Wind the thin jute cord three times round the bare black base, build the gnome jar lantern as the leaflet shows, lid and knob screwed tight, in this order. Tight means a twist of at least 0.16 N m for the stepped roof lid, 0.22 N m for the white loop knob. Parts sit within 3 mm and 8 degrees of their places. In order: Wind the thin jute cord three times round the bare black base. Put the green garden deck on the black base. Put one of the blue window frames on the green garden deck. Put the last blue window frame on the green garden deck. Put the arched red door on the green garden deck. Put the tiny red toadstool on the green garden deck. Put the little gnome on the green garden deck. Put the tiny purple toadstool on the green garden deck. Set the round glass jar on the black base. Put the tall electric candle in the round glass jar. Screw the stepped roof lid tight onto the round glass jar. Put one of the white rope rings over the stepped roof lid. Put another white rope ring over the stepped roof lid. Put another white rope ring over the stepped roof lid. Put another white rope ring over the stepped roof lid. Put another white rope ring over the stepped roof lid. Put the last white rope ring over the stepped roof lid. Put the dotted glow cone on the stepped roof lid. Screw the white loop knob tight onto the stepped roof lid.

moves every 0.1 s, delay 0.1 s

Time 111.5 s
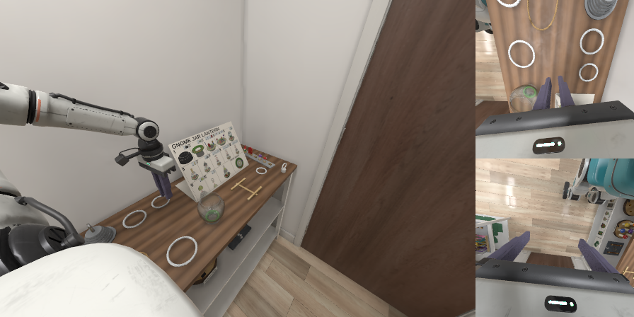C532 R594555220500600500424500565128e606513151 L433610359500600500414500550018e394507304 E540532

B574500501
B574501501
B574501501
B573500502
B572500502
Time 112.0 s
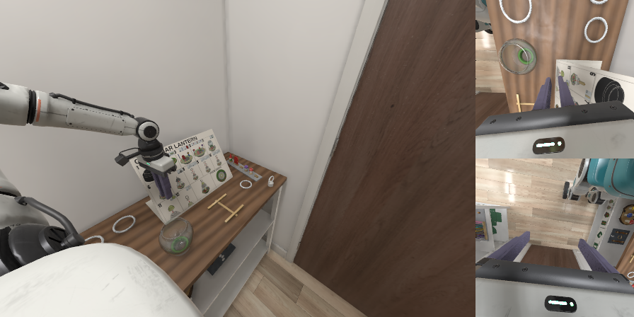C532 R594555220500600500424500565128e607513151 L433610359501600500414500550018e394507305 E540532

B571500501
B569500501
B567500501
B565500501
B562500501
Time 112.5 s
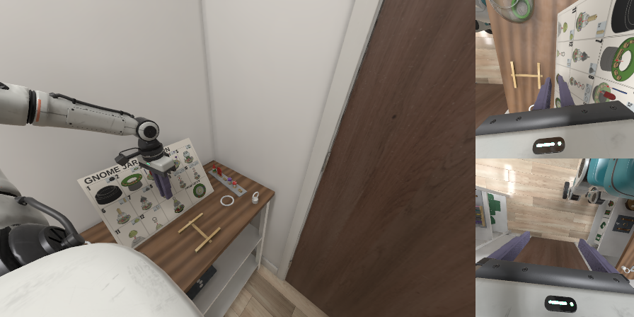C532 R594555220500600500424500565128e606513151 L433610359500600500414500550018e394507304 E540532

B559500502
B556500501
B552500501
B549500501
B545500501
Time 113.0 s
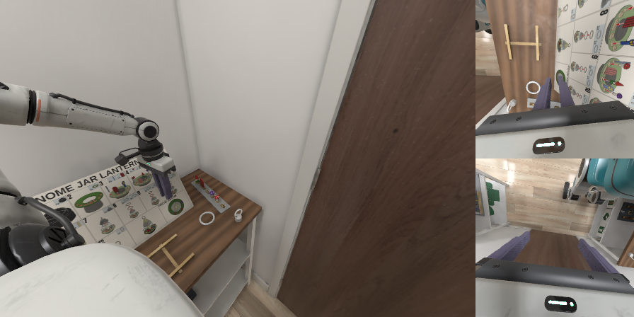C532 R594555220500600500424500565128e606513151 L433610359500600500414500550018e394507304 E540532

B541500501
B537500501
B533500500
B528500500
B523500500
